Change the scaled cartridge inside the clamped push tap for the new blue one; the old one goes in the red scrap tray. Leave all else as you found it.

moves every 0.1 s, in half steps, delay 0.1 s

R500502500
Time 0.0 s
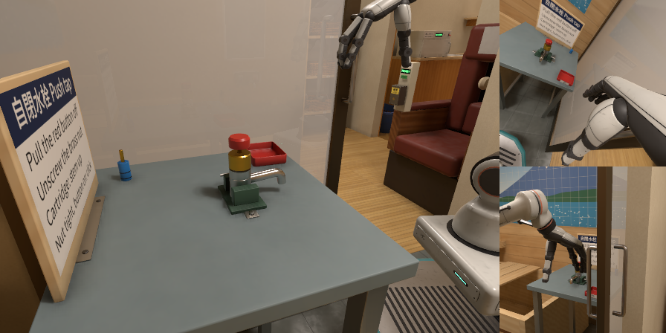C524 R586518460500600501400500497136t521485675i530648677m506649678r482650673l460647646e671498388

B505500504
B518501514
B534503527
B546504537
B551505541
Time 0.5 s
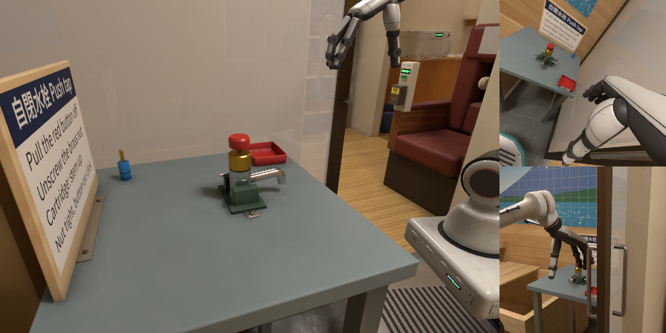C524 R571518452499600501401499490136t521484675i530648677m506649678r482650673l460647646e660498386

B550504540
B541503533
B526502522
hold
hold
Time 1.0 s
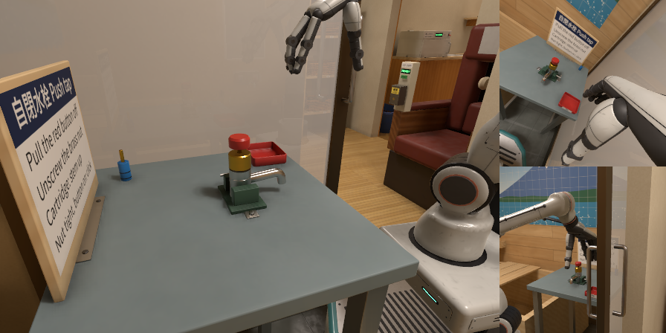C524 R549519439500600501402500480136t521484675i530649677m506649678r482650673l460647646e644498383

hold
hold
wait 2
Ri501500500r500497501
Ri502500500m501500500r500465500l501486506
Ri503500500m502500500r501423476l505444506
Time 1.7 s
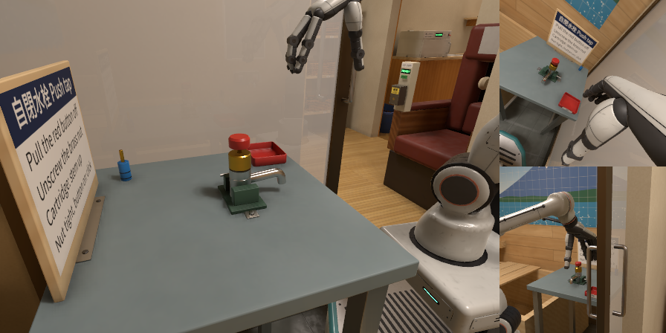C524 R549518439499600501402500480136t521485675i531648677m506649678r482646673l460646646e645498383

Rm503500500r503420439l510414476
Rr503451432l509431438
Rr502486455l505469441
Rl500498466
Ri501500500l501501492
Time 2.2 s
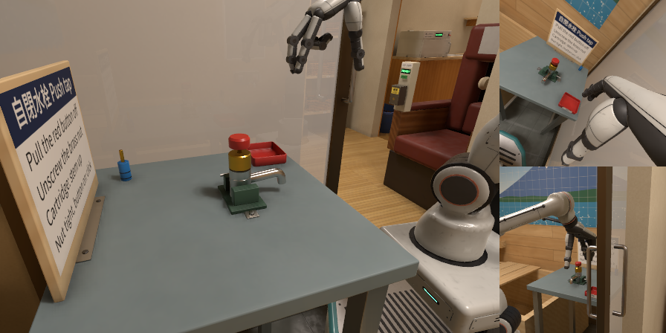C524 R549518439499600501402500480136t521484675i533648677m509649678r485556601l470553592e645498383

Rr500500497l501500497
Rr500500497l501500498
Rr500500497e502492498
Rr500500497
Rl500501499
Rr500501498
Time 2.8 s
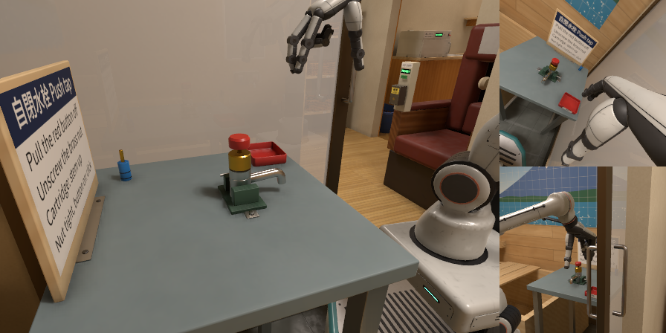C524 R549519439499600501402500480136t521484675i534648677m509649678r486556595l470555585e645497383

hold
hold
R481504484500502500500t500502500i500495501m500498500
R457506467500504500500t500507501i500490501m500493500
R438510451500504500500t500512501i500486500m500488500
R427510440500506500500t500515501i500489500m500488500
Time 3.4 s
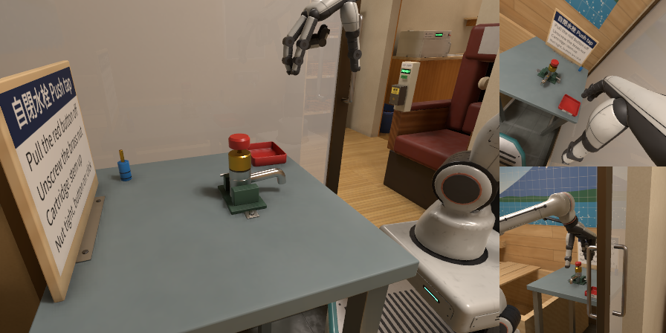C524 R541519433500600501402500482126t521492676i534637678m509642678r486557594l470555585e647497387

R422510432500510502500t500513500i500490500m500488500
R422512430500514502500t500505500m500490500
R424512430498520502500t500504500m500495500
R428512428498528504500t500504500m501500500
R434510425500534504500t500511500i500497500m500498500r500500497l500500498
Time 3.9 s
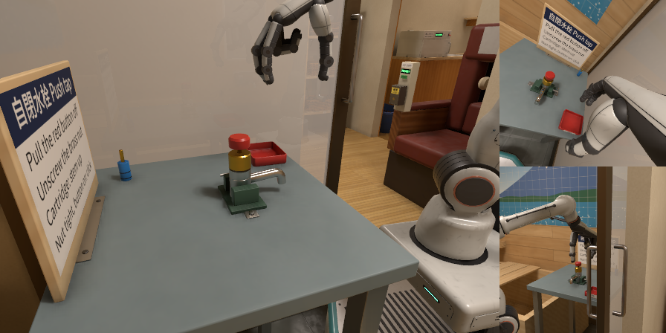C524 R523522417502600500400502496102t522504677i534627678m509629678r486557594l470555585e646495398

R437510421500540504500t500501500i500500499m500498500r500500499l501500500
R444512422500546504500t500497500i500501500r500500501l500500501
R448510422500550504500l500500501
R452508424500554502500
R454510421500558502500
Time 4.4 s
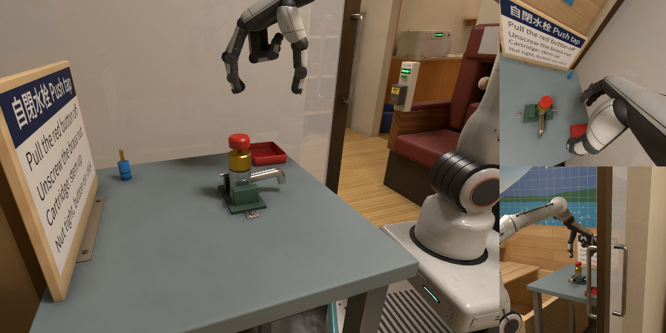C524 R507524397501600500408500538100t521506677i534627678m509627678r486557594l469555585e633493405

R456512423500558502500
R458514427500558500500
R468522448500548498500
R484536473500534498500
R495540492498524498500
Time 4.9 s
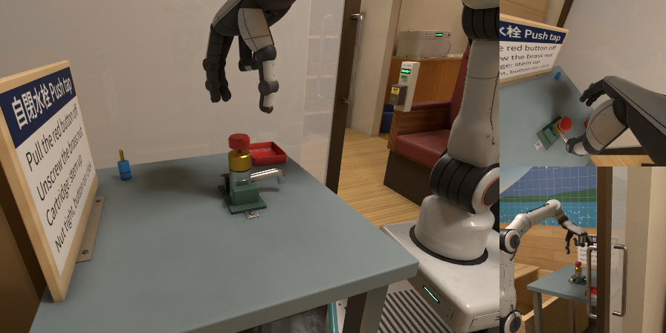C524 R496527379499600501438499579100t521506677i534627678m509627678r486557594l469555585e610494396

R500540498498520498500
R500530502500512500500
hold
hold
R500500500500500498500
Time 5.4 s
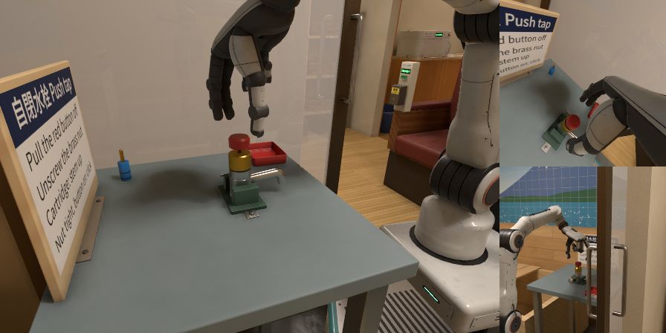C524 R496534378499600500448500586100t521506677i534627678m509627678r486557594l469555585e609495395

R500502500
hold
R502502502
hold
hold
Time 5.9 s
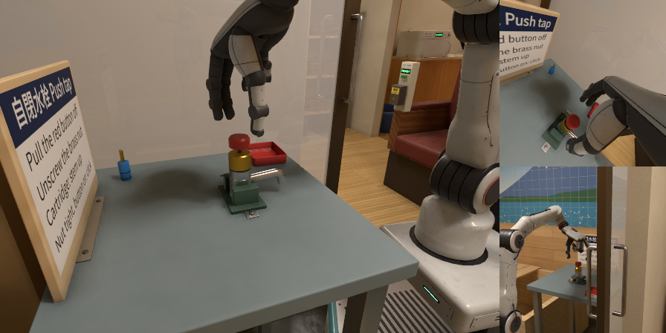C524 R496534378500600500449500586100t521506677i534627678m509627678r486557594l469555585e608495395

hold
hold
R502504500
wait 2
R500504502t500501500
R500514502t500507500i500494500m500494500
R502524500t500512500i500489500m500488500
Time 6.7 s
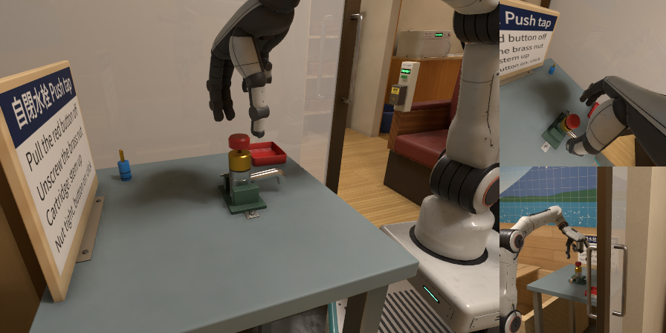C524 R496536379500600500449500586097t522508677i534626678m509626678r486557594l469555585e608495395

R500528500t500512500i500488500m500488500
R500530500t500511500i500488500m500488500
R500530500t500510500i500488500m500488500
R502526500t500509500i500488500m500488500
R502516500t500509500i500488500m500488500
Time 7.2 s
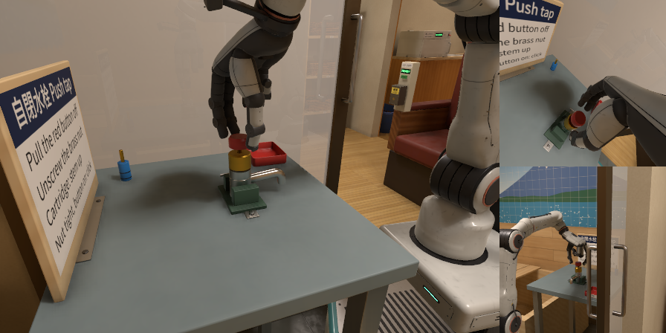C524 R496543378500600500449500586058t522526677i534605678m509605678r486557594l469555585e610494396

R500506500500502502500t500509500i500487500m500488500
Rt500510500i500487500m500488500
Rt500510500i500494500m500495500
Rt500511500i500500499m500500499
Rt500502499i499495499m500496499r500500499
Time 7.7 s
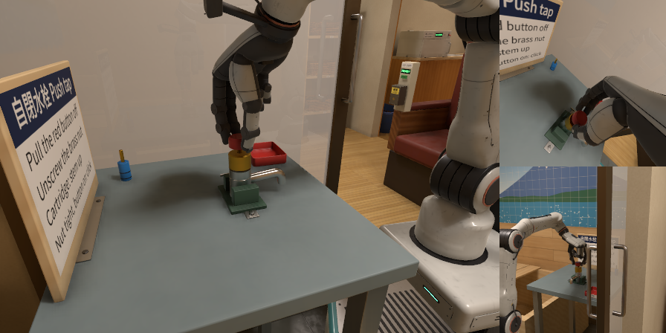C524 R496544378500600500449500586033t522539677i534593678m509594678r486557594l469555585e610494396

R502502500t501516495i498486497m500488496r500501496l501501497
Rt503531488i497478493m499480492r500500496l501501496
R502496500t504539485i496476492m499478490r500500496l501501496
R502484500r500500496l501501496
R502472500t504540485i496475492m499477491r500500496
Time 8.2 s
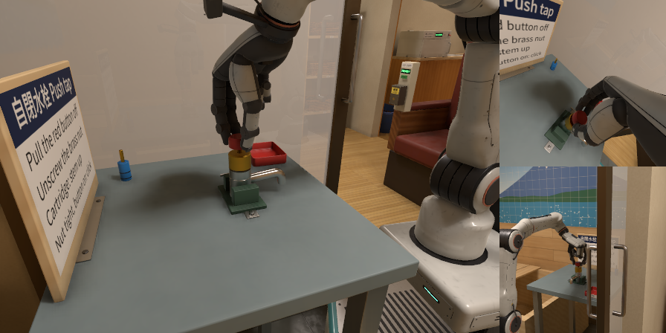C524 R496542378500600500449499586029t522541676i534590678m509591678r486557588l470557579e609494395

R502464500498500500500r500501496l500501497
R502480500r500501496l500501497
Rt504538486i496478492m499480491r500501496l500501497
Rt503535488i496480493m499481492r500501496l500501497
Rt503532489i496481494m499483493l500501497
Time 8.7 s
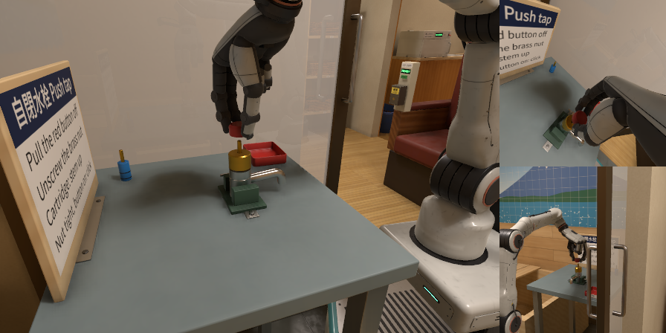C524 R496538378500600500449500586029t522540676i534589679m509590678r486558582l469559575e609494395

Rt503531490i497482494r499502498
Rt503529490i497483494m500484493r499502498
Rt503529491m500485494
Rt502528491r500502499e500490500
Rt503532490i497483494m499484493
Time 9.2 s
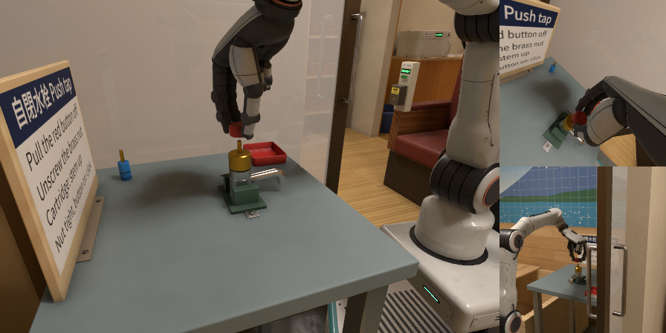C524 R496538378500600500449500586029t522539676i534589678m509590678r486560580l469559573e609494395

Rt503533489i497482494m499483493e502482502
Rt503534489i497481494e504478502
Rt503535488e504474502
Re504474502
R500502502e504472502
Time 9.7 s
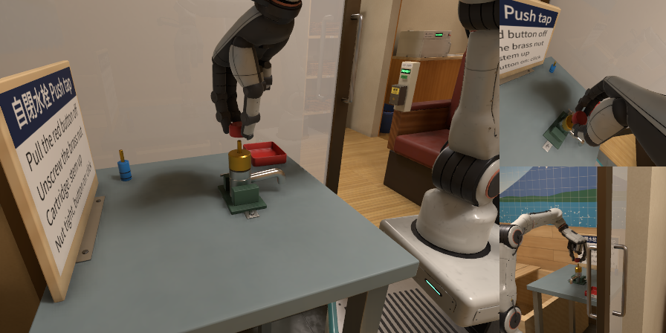C524 R496538378500600500449500586029t522539676i535589679m509590678r486561580l469559572e610488396

Rt503534489e504468502
Re504464502
Re504462502
R502504500t503532489i496482494e502462502
Re502460500
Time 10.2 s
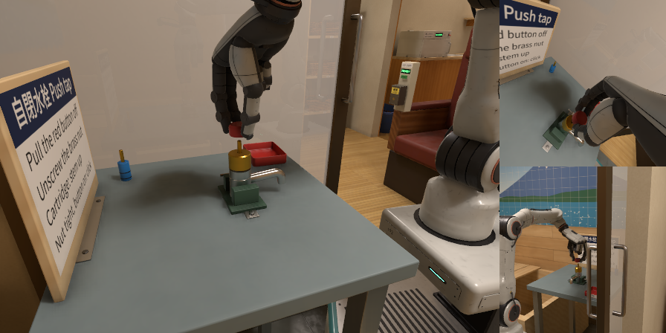C524 R496538378500600500449500586029t522539676i534589679m508590678r486561580l469559572e611478396

Re502458500
Re500458500
Rt503534489e500458500
Re500458500
Re500458500
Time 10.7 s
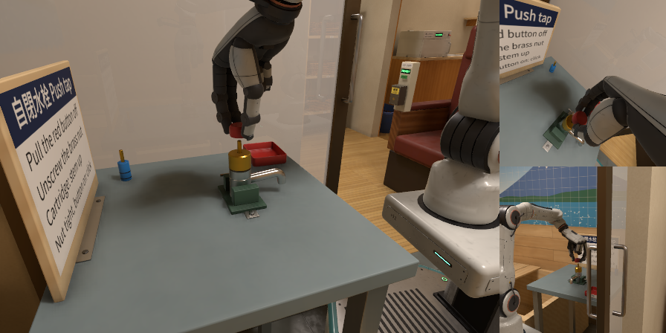C524 R496538378500600500449500586029t522539676i534589679m508590678r486561580l469559572e610467396

R502500502e498458500
Re498460498
Re496460498
Re496460498
Re496460498
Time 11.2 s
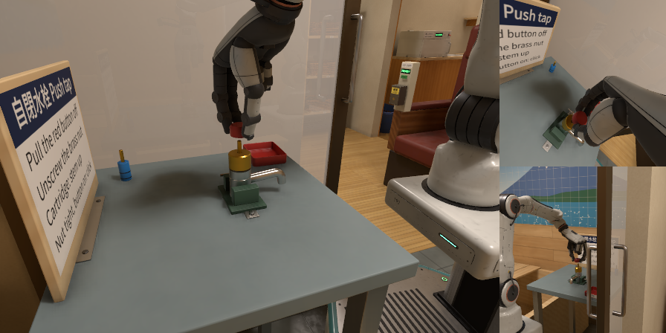C524 R496538378500600500449500586029t522539676i534589679m508590678r486561580l469559572e609456395

Re494460496
Re494460496
Re494460496
Re492462497
R502500502e492462497
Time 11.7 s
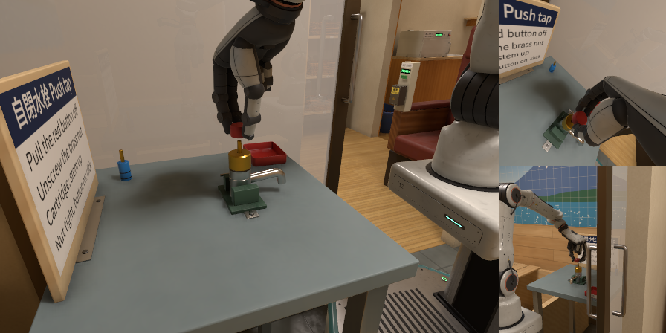C524 R496538378500600500449500586029t522539676i534589679m508590678r486561580l469559572e607445394

Re492464497
Re494472496
Re494478496
Re496482498
R500498500e498484498
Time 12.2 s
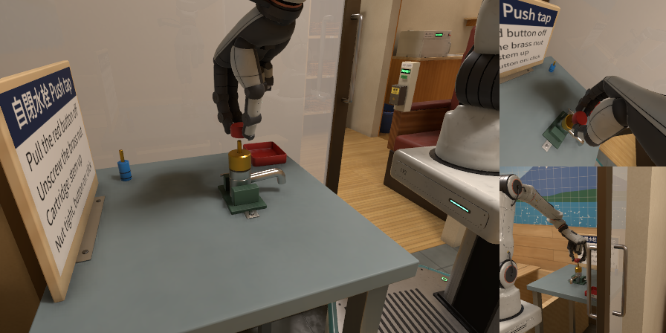C524 R496538378500600500449500586029t522539676i534589679m508590678r486561580l469559572e604438393

Re498488498
hold
hold
hold
hold
R511484493500506500500
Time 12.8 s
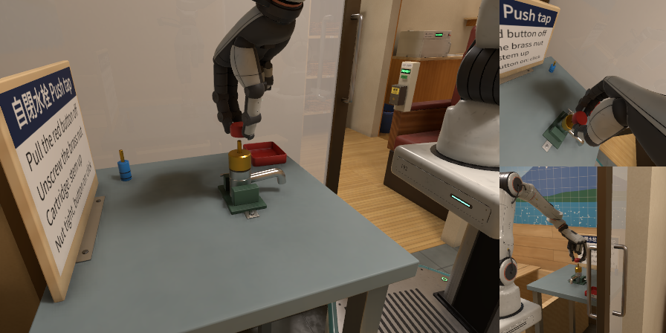C524 R496538378500600500450500586029t522539676i534589679m508590678r486561580l469559572e604436393

R523472482500514500500
R545482464500528500500
R564504449500542500500
R575514440502548500500t502533489i497481493m500484493
R573520440502550498500
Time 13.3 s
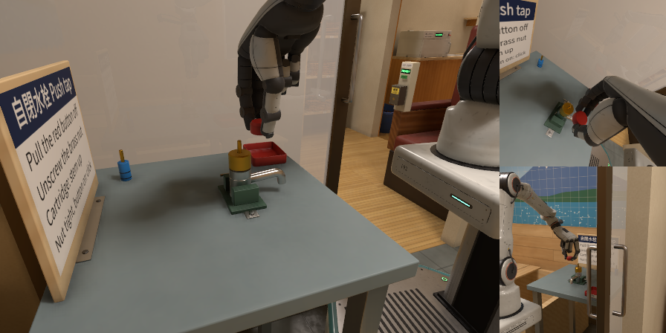C524 R509535368498600500476499597029t522539676i534589678m509590678r486561580l469559572e604437389

R568538444500554496500
R558558453498558496500t503534488m499483493
R536580473498554498500
R515594491500548498500t503535488i497480493
R506598500498544496500
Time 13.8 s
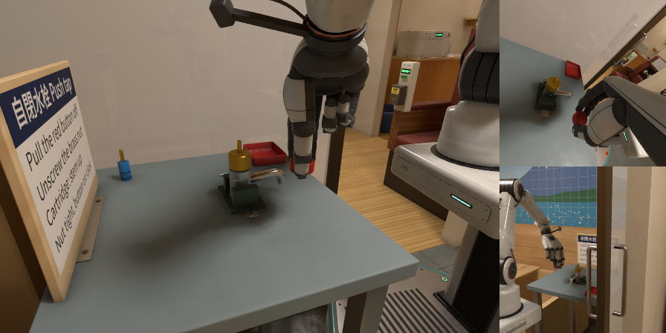C524 R521555357499600501530499595029t521539676i534589678m508590678r486561580l469559572e593443378

R502594500498540498500
R500570502498530500500
R502550502498520498500
R502532502
R500526502498502500500
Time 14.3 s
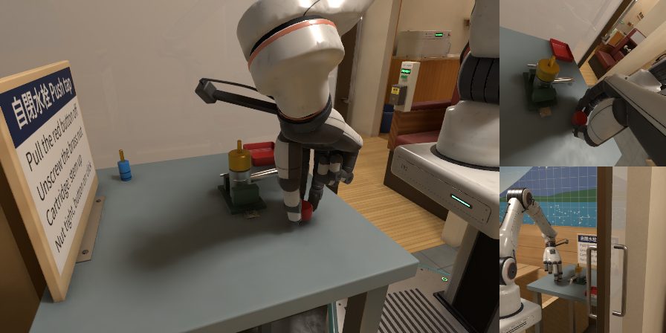C524 R522570357500600501548499588029t521539676i534589678m508590678r486561580l469559572e582451373

R500514502
hold
hold
Rt501518495i498490497m500491497
R500500502t500501500i500500501m500499500
Rt500499500i500501500m500501500
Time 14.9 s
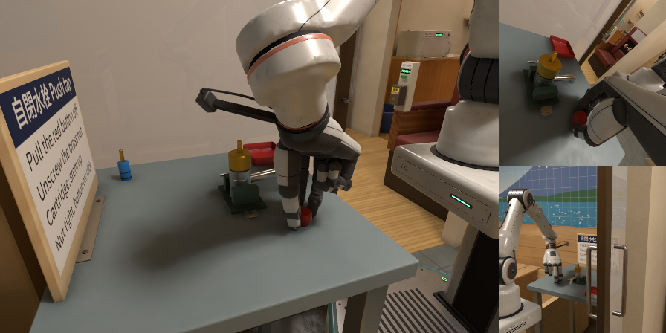C524 R521571357500600500548500587030t521538676i534589678m508590678r486561580l469559572e581451373

Rt500499500i500502500m500502500
Rt500499499i500502499m500502499
R502500500t500498500i500502500m500502500
Rt500493500i500510500m500509500r500497504l501498503
Rt500495501i500509500m500508500r500498504l501497505
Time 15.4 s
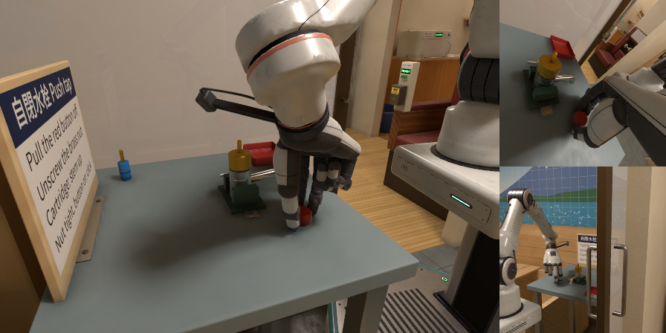C524 R522571357500600500548500587037t521535676i534593678m508594678r486561580l469559573e581451373

Rt500499500i499505499r500497509l501497508
R500498502500502500500t501501500i499502500r500499506
R500476500500504500500t501495500i500506500m501506500l500500504
R500450500500508500500t500493500i500508500m501507500r500500503l500500503
R500426500500512500500t500494500r500500503
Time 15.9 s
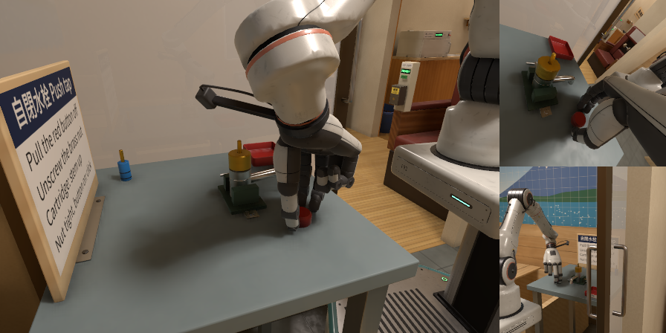C524 R521567357500600500550500586054t521529677i534604678m509604678r486558589l469556581e583449375

R500414502500514500500r500500503l501500502
R498406502500514500500r500500502l501500502
R494408504502516500500r500499502
R477418518502526498500
R457436534500538498500
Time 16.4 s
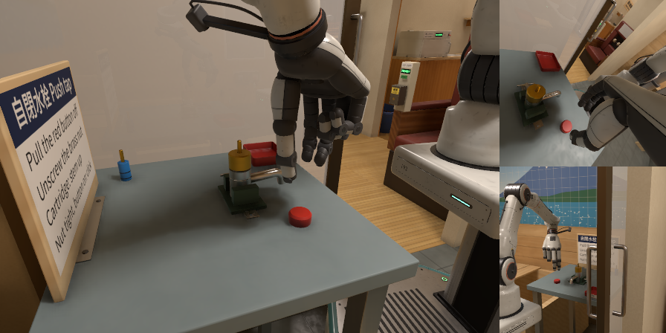C524 R521543358499600500562501578062t521525676i533608678m509608678r486557593l470556585e587445380

R436464551500546498500
R425490560502548500500
R419504565502548500500
R423508562500546500500
R442516549500534502500
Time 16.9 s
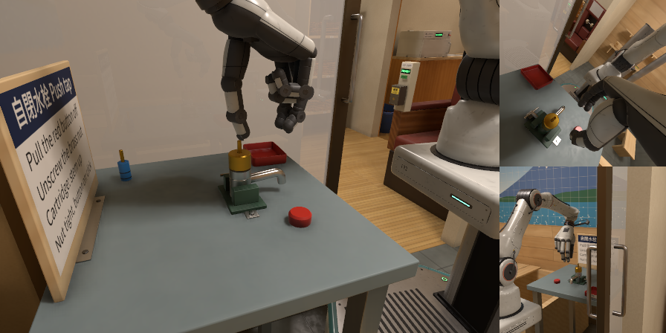C524 R500536374501600500591499541062t521525676i533608678m509608678r486557594l470556585e569456385

R464524531500522502500
R485518513
R495508506500502502500
hold
hold
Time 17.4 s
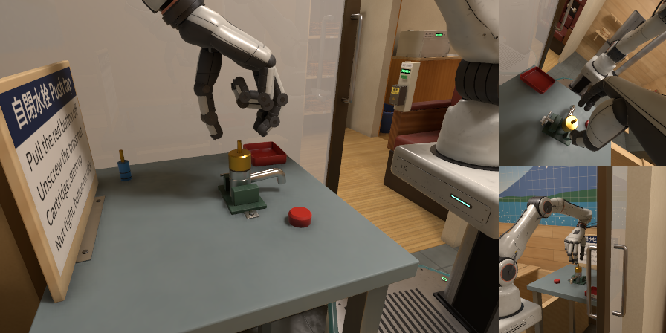C524 R495539378500600500595500532062t521525676i533608678m509608678r486557594l470556585e564460387

hold
R502518500500512500500
R502536500500524500500t500503500i500497500m500497500
R500548502500532500500t500505500i500495500m500495500
R500548500500534500500m500495500
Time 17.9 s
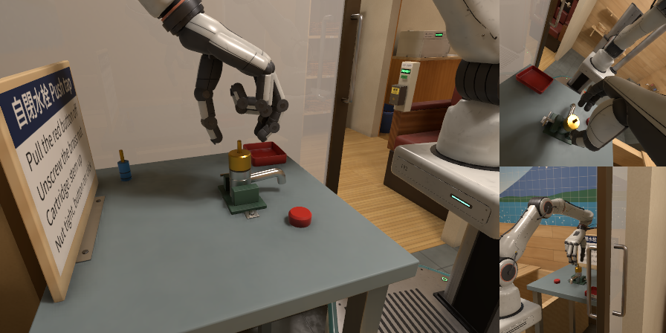C524 R495544378500600500598500521059t521526676i533607678m509606678r486557594l470556585e562462389

R500544500500532502500t500504500i500495500m500495500
R502536502498528502500t500504500i500496500
R502522502i500499500l500500499
R500506502498504500500t501514498i500494499m499493498r500501497l500500497
R500500500t500502500i500499500m500499500r499500500l500500499
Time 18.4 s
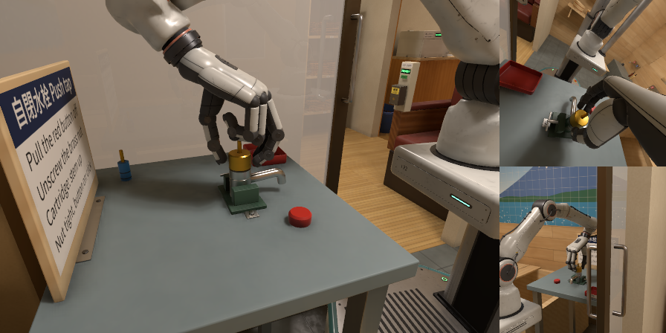C524 R495553378500600500600500498046t522533676i533601678m509600678r486557594l470556584e560464391

Rt500509498i500494499m500495498r500500498l501500498
Rt501521494i499490498m500490497r500501496l501501497
Rt503537487i498482495m499482493r500500496
Rt504538486i498482495m499483494r500500496l501501496
Rt504540486i497480495m499482494r500501496l501501497
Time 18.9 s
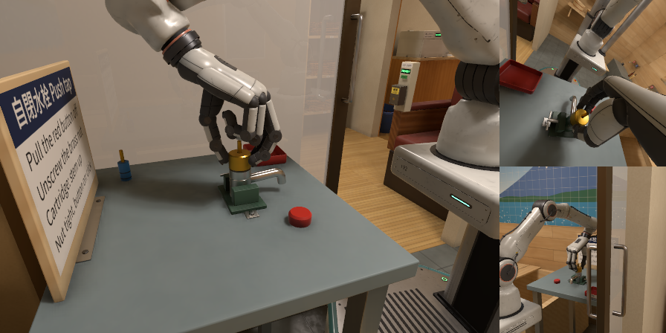C524 R495553378500600500600500498034t522539675i534595677m509594676r486557588l470557579e559464391

Rr500501496l500501497
Rr500501496l500501497
Rt504540485i498481494m500482493r499501496l500501497
hold
R502500500500496500500r499501497l500501497
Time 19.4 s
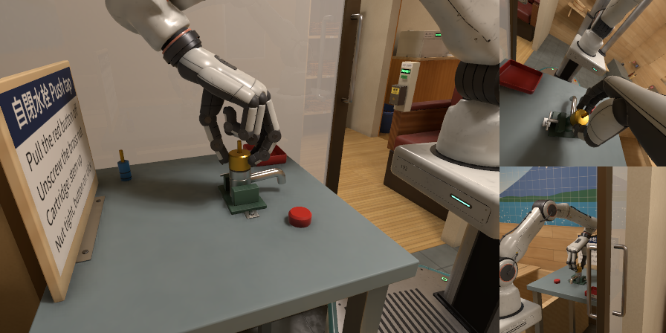C524 R495553378500600500600500498034t522539676i534594678m509593677r486559582l469559574e560464391

R502500502500478500500
R502500502500456500500r500502498
R502500502500434502500
R502500502500422502500
R500500502502428500500
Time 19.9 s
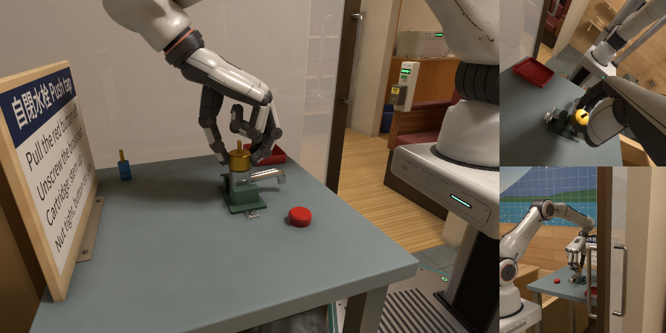C524 R495553378499600499593501536033t522539676i534594677m509593677r486560580l469559572e563461386

R500500500502444500500t503531490i498486496m499486495
R500500502502470500500t501511498i499495499m500495499
Rt500499500i500501500m501500500
R500502502500500500500t500499500m501501500
Rt500499500i500502500m500502500
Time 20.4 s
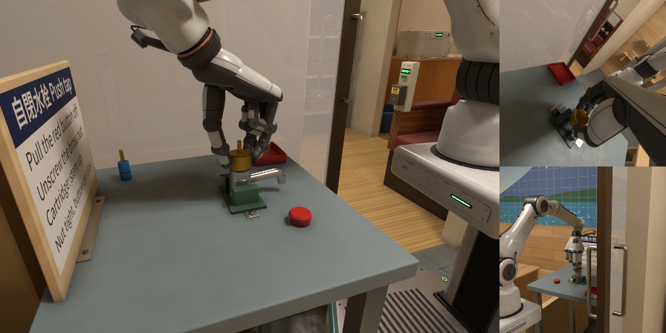C524 R495552378500600500576500565038t521536676i534596678m509595677r486561580l469559572e566459383

Rt500499500i500502500m500502500
Rt501498500i500503500m500502500
Rt501498499i500501500m500502499
R502500500t500497500i500502500m500502500r500500501l500500501
R502498500t500496500i500504500m500504500r500497504l500499502
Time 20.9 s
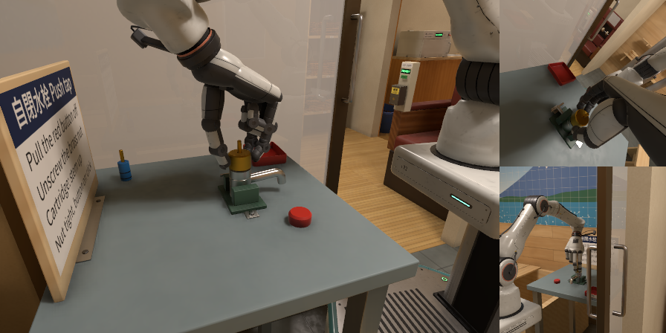C524 R495553378500600500576500565043t522534676i534598678m509598677r486561580l469559572e566459383

R502496500m500504501r500497509l501497507
Rr500499506l501498504
Rr500500503l501498507
R502502500t500499501m500501500r500500503l501499506
hold
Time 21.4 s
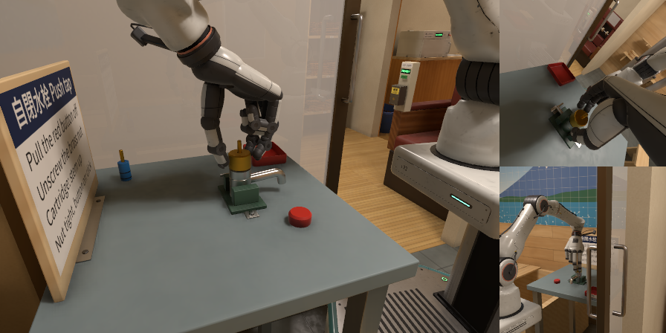C524 R495552378500600500576500565051t522530676i534602678m509602678r486558588l470556582e567459383

Rr500500503
Rr500500503l500500501
Rr500500503
hold
R502502502
R511504509r500499501
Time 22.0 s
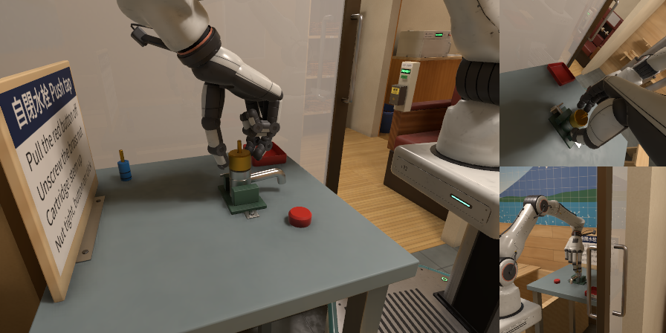C524 R495552378500600500576500565051t522530677i534602678m509603678r486558593l469556584e567459383

R519504514
R523502508
R522502500t500503499
R524502494t498507499
R524502496t498509499
